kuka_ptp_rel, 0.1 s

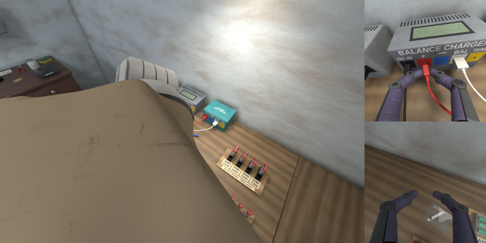R joints 27 46 -61 118 54 -96 131, 424 -377 1018, 52 -37 -77, -58 -82 0, 31, tips 0 -24 146, 0 24 146. L joints -28 35 44 50 -24 11 118, 180 771 870, 67 47 -58, 54 -84 -6, 11, tips 0 16 146, 0 -11 145. Torso joints 659. Base. Head 75 50. Camera 32 75 1524, 17 62 -77, 97 -26 0

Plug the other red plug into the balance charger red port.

R: GRIP(31.4)
L: GRIP(14.5)
L: SET_thumb({thumb_x 0.0, thumb_y -1.5, thumb_z 0.0})
L: SET_index({index_x 0.0, index_y -1.6, index_z -0.2})
